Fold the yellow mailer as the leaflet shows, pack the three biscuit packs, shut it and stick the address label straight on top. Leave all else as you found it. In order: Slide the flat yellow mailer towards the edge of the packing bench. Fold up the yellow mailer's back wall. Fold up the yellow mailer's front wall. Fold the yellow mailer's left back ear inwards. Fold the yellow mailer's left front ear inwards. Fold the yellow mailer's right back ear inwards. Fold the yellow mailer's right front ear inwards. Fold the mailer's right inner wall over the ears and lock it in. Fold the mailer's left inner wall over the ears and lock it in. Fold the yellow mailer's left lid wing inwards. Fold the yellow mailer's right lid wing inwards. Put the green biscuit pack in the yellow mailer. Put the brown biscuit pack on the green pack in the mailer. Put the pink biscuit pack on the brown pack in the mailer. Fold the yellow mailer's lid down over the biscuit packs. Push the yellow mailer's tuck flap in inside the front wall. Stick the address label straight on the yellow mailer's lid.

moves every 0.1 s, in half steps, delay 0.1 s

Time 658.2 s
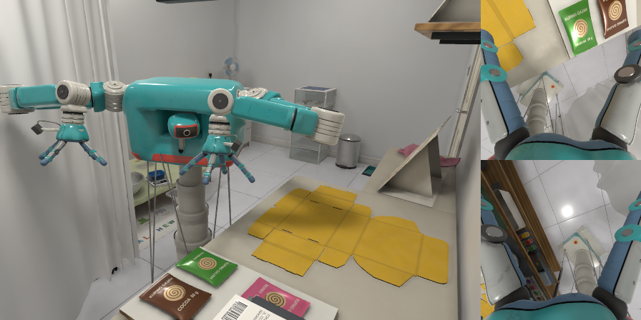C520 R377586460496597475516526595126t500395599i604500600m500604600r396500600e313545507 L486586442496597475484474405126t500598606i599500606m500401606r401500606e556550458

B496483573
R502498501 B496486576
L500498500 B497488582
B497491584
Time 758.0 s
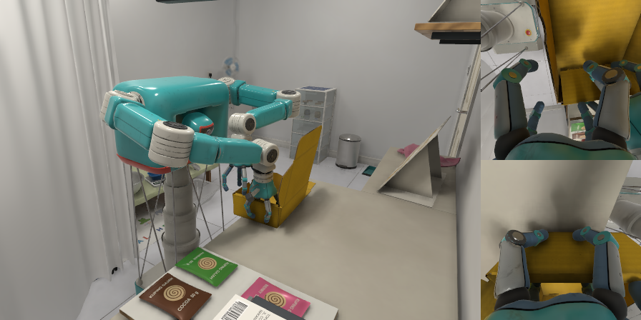C520 R518625467505600507475494597053t500466622i533500621m500533621r468500622e458554423 L502611485502599484599500515089t500551623i551500624m500449623r448500623e545551550

Ri501500501m500502501
Rt500498500m500501500r498500500 Lr502500501
Rt500498500i501500500m500501500r499500500
Ri501500500r499500500
Rm500501500 Lr502500501
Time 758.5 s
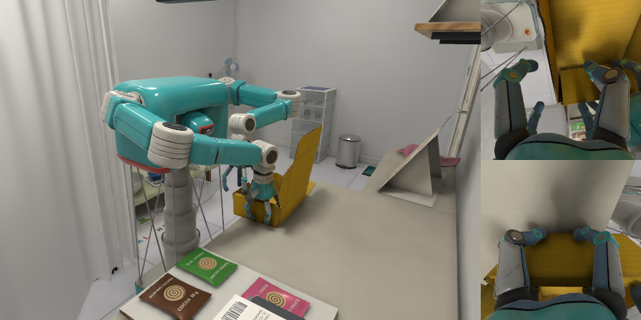C520 R518626467505600508475493597060t500462623i534500622m500536622r464500622e457555422 L502611485502599483599500515089t500551623i551500624m500449623r448500623e546551550

Rt500499500i501500500m500501501r499500501
Ri501500500m500501501
Lr503500501
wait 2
R496500498t500503500i496500499m500496500r504500499
R495500496t500513497i482500495m500481495r519500495
Rt500524492i468500486m500467487r534500486
R496500493t500526489i465500481m500463481r537500481 Lr504500502
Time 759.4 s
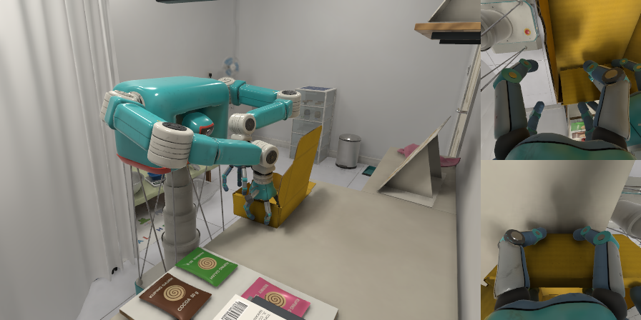C520 R518626467505600508475494597056t500465622i531500622m500535622r465500622e457555422 L502611485502599483599500515089t500551623i551500624m500449623r448500623e546551550

Rt500521491i468500482m500466482r532500483
R499494498i470500483r529500484
R499494498t500518492
R498494497
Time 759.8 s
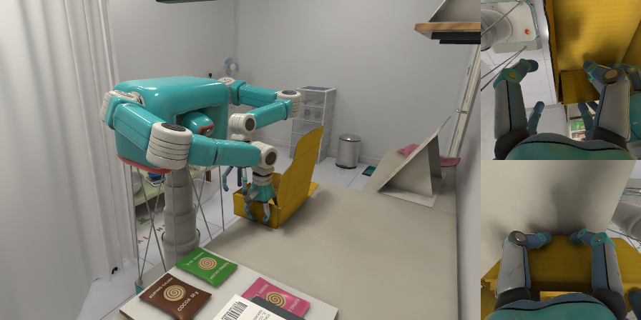C520 R517627466505600507475494597044t500472620i526500620m500529622r472500621e457555422 L502611485502598483599500515089t500551623i551500624m500449623r447500624e546551550

hold
Lr506500500
L499508503
Lr507500500
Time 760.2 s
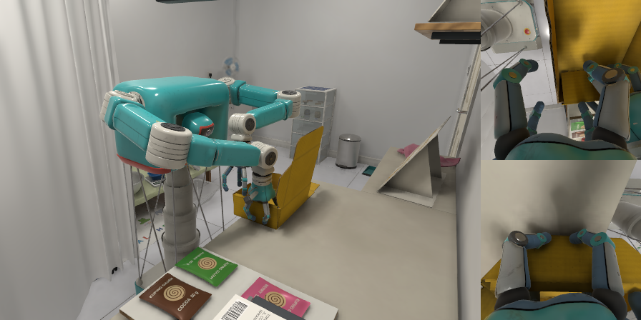C520 R517627465505600507475494597044t500472620i526500620m500529622r472500621e457555422 L502611485502598483599500514089t500551623i551500624m500449623r447500624e546551550

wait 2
R497496499500500500500 Lr507500501
R497496499498502501500
R499498498 Lr508500501
R498500497498502504500m501468481
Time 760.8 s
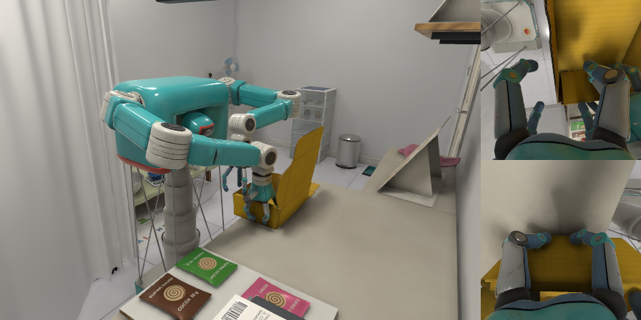C520 R517627465505600506476495597044t500472620i526500620m500529622r472500621e457555422 L502611485502598483599500514089t500551623i551500624m500449623r447500623e545551550

R498500497
R498502497497502502500m501468481r529501485 Lr509500500
R497502495497504502500m501469482
R497504495m501469482 Lr510500500
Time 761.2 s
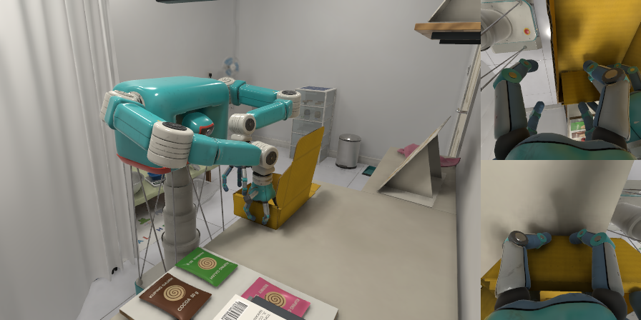C520 R517627465504600505477496597043t500472620i526500620m500528621r472500621e457554422 L502611485502598483599500515089t500551623i551500624m500449623r447500623e545551550

R497504495498502504500m502469482
R497506495496504505500m502469482 Lr511500501
R496508493i471501484m502469482
R497508492495504503500m502470483
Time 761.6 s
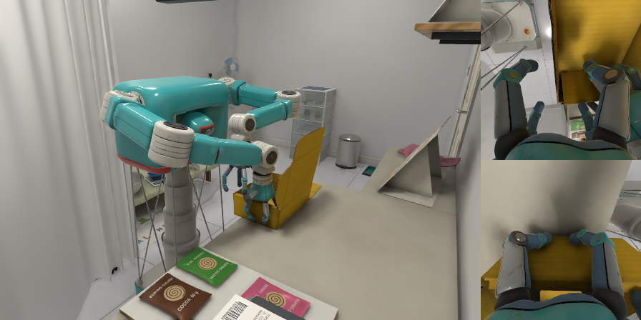C520 R517627465503600503479498598042t500472620i526500620m500528621r473500620e458554423 L502611485502598483599500515089t500551623i551500624m500449623r447500623e545551550

Rm502470483 Lr512500501
R496508493498502504500m502470483
Rm502471483
Rm502470483 Lr513500500
R496508493499502503500t500514494i475500487m502473485r525500488
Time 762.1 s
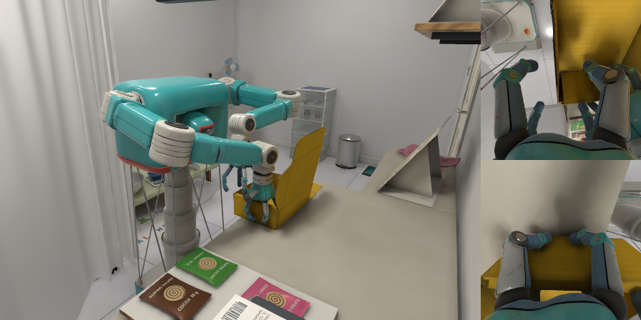C520 R517627465502600502479499598041t500472620i526500620m500527621r473500620e458554423 L502611485503598483599500515089t500551623i551500624m500449623r447500623e545551550

R497506492t500508497i483500493m503482491r516501494 Lr513500500
R497504492501504502500t500501500i492500497m503490496r507501498 Lr513500500
Rt500498501i496500499m503495498r502500500 Lr513500500
R497502495501504502500t500496501i500500501m503498499r497500501
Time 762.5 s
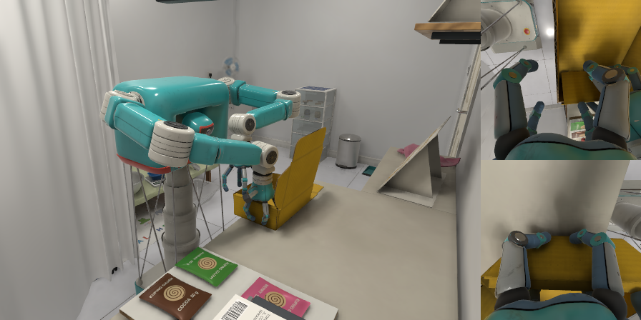C520 R517627464503600503481498598044t500471621i527500620m500528621r473500620e458554423 L502611485503598483599500515089t500551623i551500624m500449623r448500623e545551550

R498502494503504501500t500495501i502500501m503501500r494500502
R498500494t500495501i503500501m503502500r493500502 Lr513500501
R498500497500502500500i504500501m500503501r496500501
Rt500497501i504500501m500503501r497500501 Lr513500501
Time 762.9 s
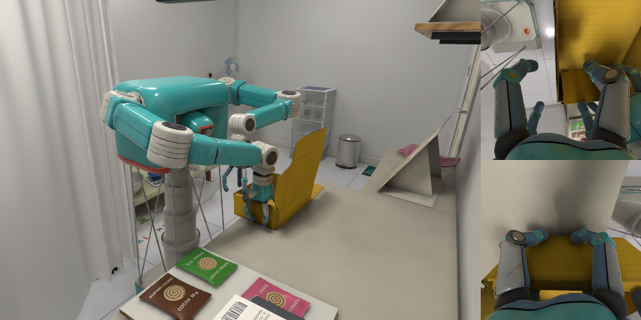C520 R517627464503600504482496598054t500465622i529500621m500532621r467500622e457554422 L502611485502598483599500515089t500551623i551500624m500449623r448500623e545551550

Rt500505500i497500500m500495500r505500499
Rm500495500 Lr513500500
Rt500504499m500496500r504500499
Rt500508498i489500497m500488497r511500497
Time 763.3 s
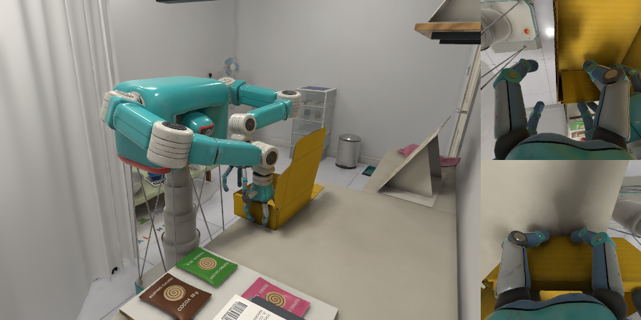C520 R517627464503600504483497598050t500469622i528500622m500532622r469500622e457554422 L502611485502598483599500515089t500551623i551500624m500449623r449500623e545551550

R496502498t500517494i476500490m500474490r525500490
Rt500526487i465500478m500462478r537500479
R499502498m500466479
Rt500518490i470500480m500470481r530500482
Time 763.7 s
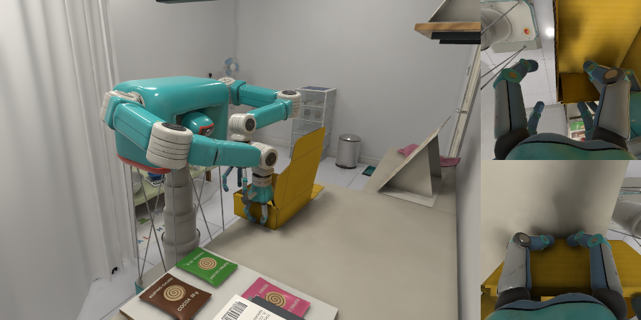C520 R517628463503600504483497598030t500479619i521500619m500522620r478500620e457555422 L502611485502598483599500515089t500551623i551500624m500449623r450500623e545551550

R501498502498500501500t500515492i471500482m500472482r528500483
R500498500
R500500500
hold
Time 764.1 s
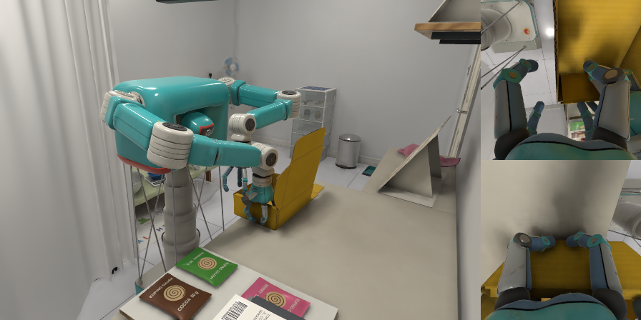C520 R517628463503600503482498598028t500480619i520500619m500521620r479500620e457555422 L502611485503598483599500515089t500551623i551500624m500449623r450500623e545551550

Lr511500501
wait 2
R499498498500502500500t500512494i475500485m501475484r525500485
R499494498500504500500t500506498i483500492m501483491r517500492
R499492498t500500501i491500497m501491496r509500497
R502490499500504500500t500497502i496500499m501496498r504500499 Lr510500500
Rt500496502i499500500m501499499r500499500
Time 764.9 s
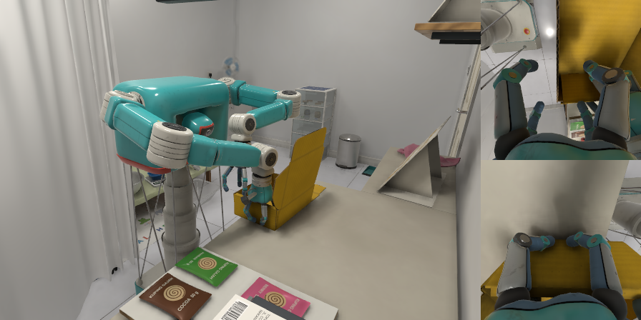C520 R516628463503600503484498599030t500478620i520500620m500522620r479500620e457554422 L502611485503598483599500515089t500551623i551500624m500449623r450500623e546551550

Rt500496501i501500500m501501499r497500500
Rt500496501i502499500m502502500r496499501
R499496498t500496500m502503500r495499501
Rt500499500i499500500m500499500r499500501 Lr509500500
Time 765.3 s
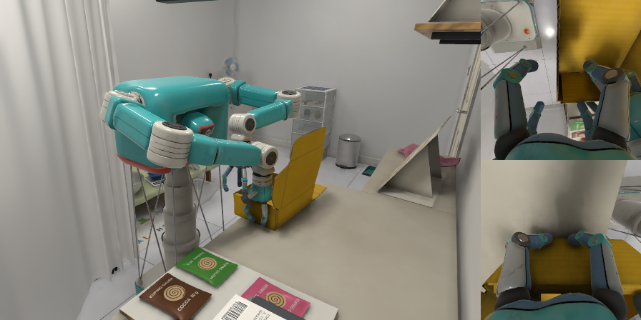C520 R517627463503600503485498599039t500473622i524500621m500526621r476500621e457554422 L502611485502598483599500515089t500551623i551500624m500449623r450500623e545551550

Rt500511497i486500496m500486496r513500496
Rt500522492i473500487m500472487r528500487
R497500499t500527486i465500477m500464477r535500477
R498500501t500520488i469500477m500472481r527500481 Lr508500501
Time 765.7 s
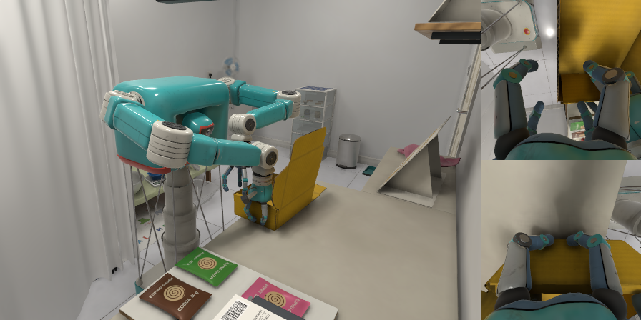C520 R517627463502600503485498599025t500480620i519500620m500518619r482500619e457554422 L502611485503598483599500515089t500551623i551500624m500449623r450500623e545551550

R500500500t500517490i470500478m500475483r525500482 Lr506500501
R500502500
R498502501500500500500 Lr505500501
Rm500475482r526500481
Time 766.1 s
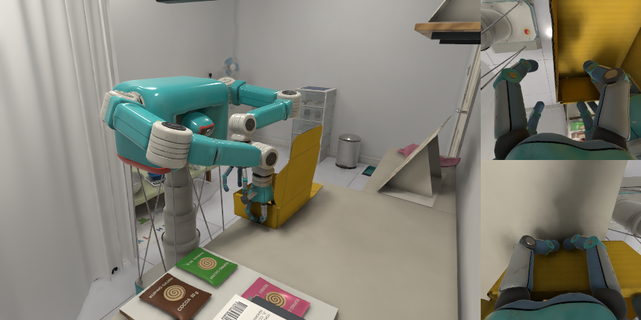C520 R517627462502600503485498599011t500488618i514500619m500512617r488500618e457554422 L503611485503598483599500515089t500551623i551500624m500449623r451500623e546551550

hold
R498500501i470500477 Lr505500501
hold
Lr505500501
hold
R497500499t500512493i475500483m500480487r520500486 L495508503r504500501
R496500498t500506497i483500491m500488494r512500493 L495510503
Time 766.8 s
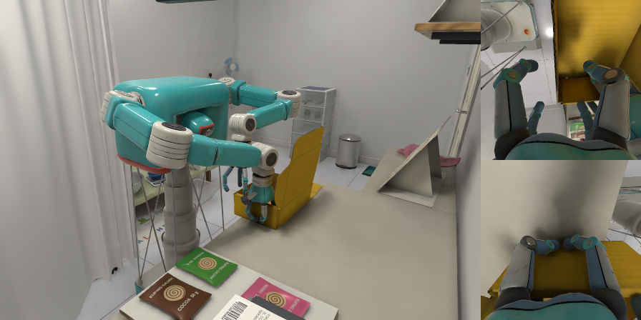C520 R517628462502600503485497599011t500488618i514500619m500512617r488500618e457554422 L503611485503598483599500515089t500551623i551500624m500449623r450500623e546551550

R495500496t500502499i489500494m500494497r506500496 L495514503
Rt500499500i493500497m500498500r502500499 L495516503
Rt500498501i496500499m500500501r499500500 L497518502
Rt500497501i499500500m500502501r498500501 L497520502
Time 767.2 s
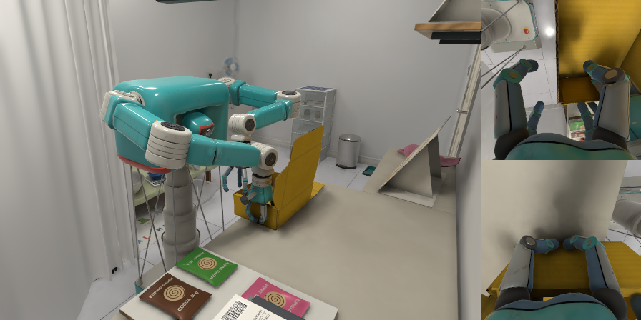C520 R516628462502600503485497599013t500486619i514500620m500512618r487500619e456554422 L502612485503598482599500515089t500551623i551500624m500449623r448500623e546551550

Ri501500500m500503501r497500501 L498520504
Rt500497501i502500500m500504501r497500501
Rt500497502m500504502r497500502 L501518504
Rt500499501i499500500m500501501r499500501 Lr508500502
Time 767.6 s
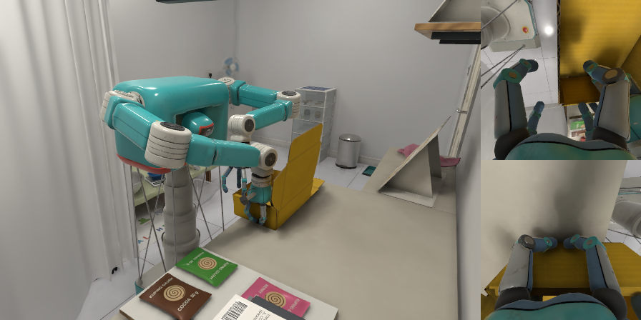C520 R516628462502600503485498599019t500483620i515500620m500515619r484500620e456554422 L502612485503598481599500515089t500551623i551500624m500449623r447500622e546552551

Rt500500501i499500501m500500501
Rm500500501 Lr509500502
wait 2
Rt500501500i499500500m500499500r501500500 Lr510500503
hold
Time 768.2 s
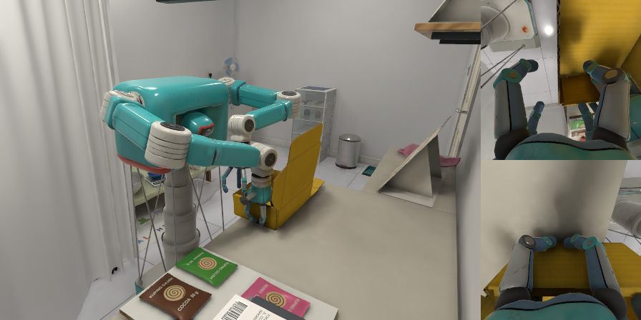C520 R516628462502600503485498599022t500482622i515500621m500517621r483500621e456555422 L502612485503598480599500515089t500551623i551500624m500449623r447500622e546552551

hold
Rm500499500 L502518506r511500502
Ri498500500r501500500 L505518508r512500502
L505518508
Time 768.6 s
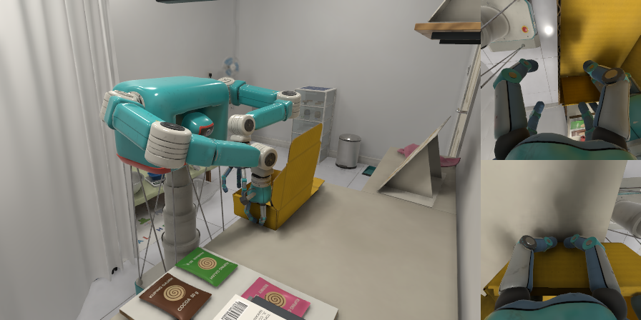C520 R516628462502600503485498599021t500483622i515500621m500517621r483500621e456554422 L502612485503598480599500515089t500551623i551500624m500449623r446500623e546552551

hold
Rr501500500 Lr511500501
L499498498500500500500r511500501
hold
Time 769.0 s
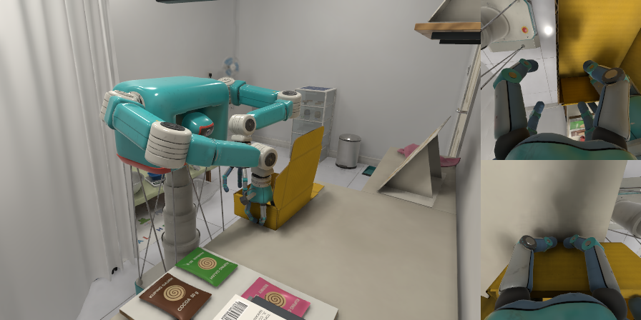C520 R516628462502600503485498599021t500483622i515500622m500517622r483500621e456554422 L503612485503598480599500515089t500551623i551500624m500449623r448500623e546552551

Rt500501500m500498500r501500500 L500500500
Lr496500500
Lr492500499
Lr492500499
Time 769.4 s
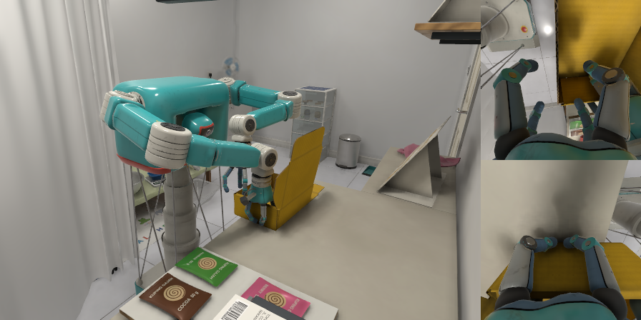C520 R516628462502600503485498599020t500483622i515500622m500517622r483500621e456554422 L503612485503598480599500515089t500551623i551500624m500449623r457500624e546552552

R498498501 L499500503r494500499
L501512509507500500500r495500499
R498498504 L503522512510500501500r495500499
L503516508507500500500
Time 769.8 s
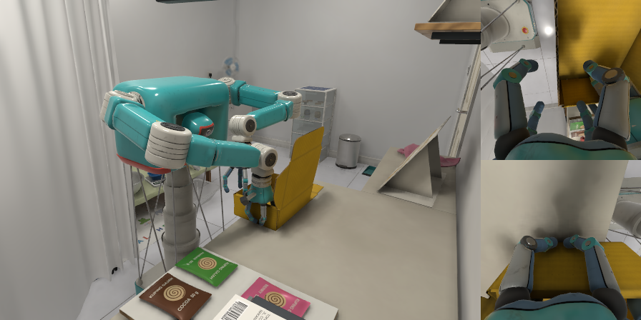C520 R516628462502600503485498599019t500484622i515500622m500516622r483500622e456554422 L503613486503598482599500515089t500551623i551500624m500449623r450500623e546552551

L501504504r499500500
Lr501500500
hold
R498498501
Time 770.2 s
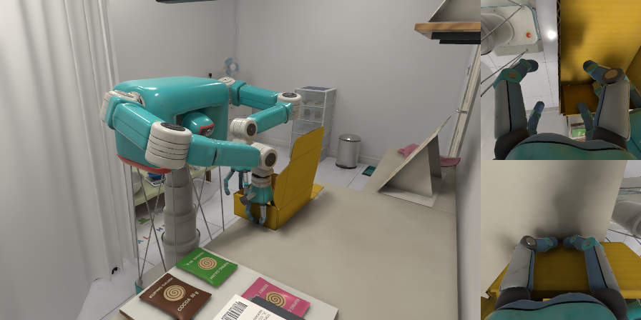C520 R516628462502600503485498599019t500484622i515500622m500516622r483500622e456554422 L503616487503599485599500515089t500551623i551500624m500449623r448500623e546553551

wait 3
R497498502
hold
hold
L500496500500502500500
L506480501500512500500
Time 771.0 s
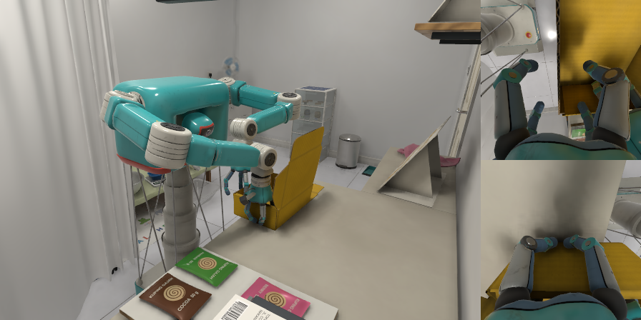C520 R516628462502600503485498599019t500484622i515500622m500516622r483500622e456554421 L504616487503599485599500515089t500551623i551500624m500449623r448500623e546553551

L508464502500520500500
L501466494500516500500
L492482488
L492500491
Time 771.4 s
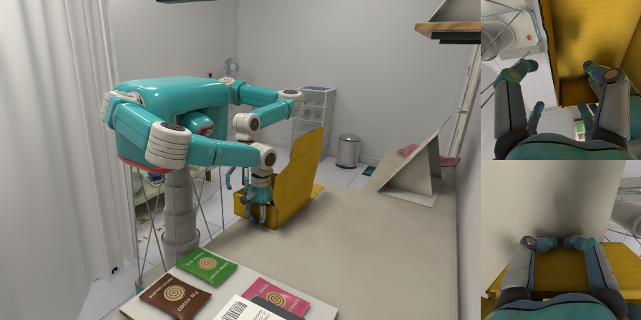C520 R516628462502600503485498599019t500484622i515500622m500516622r483500622e456554421 L505610487501599485600500505089t500551623i551500624m500449623r448500623e547550552

L496512498
L499516503
L501516504
L502522506
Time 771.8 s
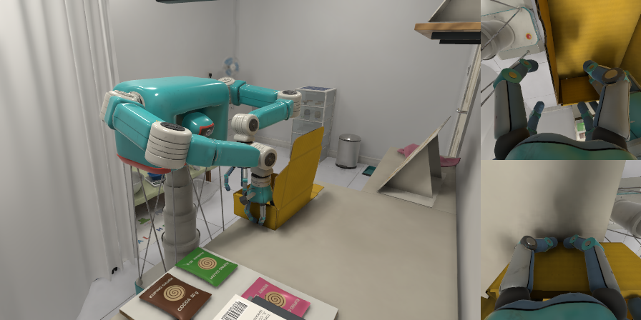C520 R516628462502600503485498599019t500484622i515500622m500516622r483500621e456554421 L504611485501599484600500504089t500551623i551500624m500449623r448500622e546551551

L502526506r501500502
Rt500501500i498500499m500498499r502500499 L503524505
Rr502500500 Lr503500503
Lr504500504
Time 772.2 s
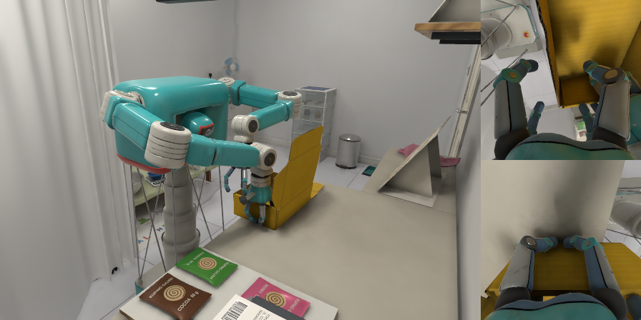C520 R515628462502600503485498599019t500484622i514500622m500516622r484500621e456554421 L504613486501598481600500504089t500551623i551500624m500449623r446500621e547552552

Lr505500504
Lr506500504
hold
Lr507500503
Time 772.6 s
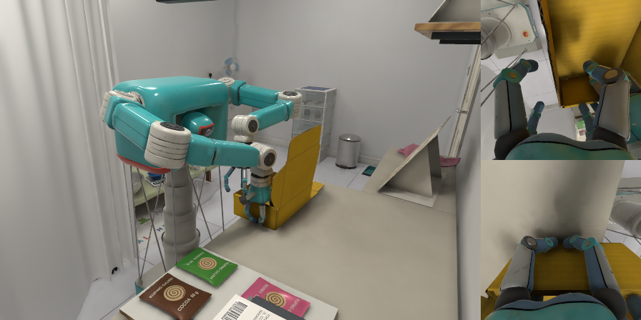C520 R515628462502600503485498599017t500484622i514500621m500515621r485500622e456555421 L504613486501598480600500504089t500551623i551500624m500449623r446500622e547552553

Lr507500503
Rt500502500i496500499m500497499r502500499 L504518502r508500503
Rt500505497i492500496m500493496r507500496 L501504502
Rt500506498i490500496m500491496r509500496 L498490501r508500503
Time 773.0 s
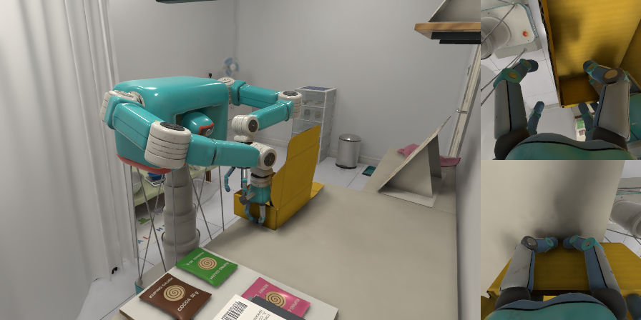C520 R515628462502600503485498599017t500484622i514500622m500515621r485500622e456555421 L504612486501598480600500504089t500551623i551500624m500449623r447500623e547552553

Rt500503498i493500496m500494497r506500497 L496478512
Rt500501500i495500498m500496499r503500499 L491470530r506500500
R498496501500498500500 L488470544r499500498
R498496501500496500500 L487476549r496500498
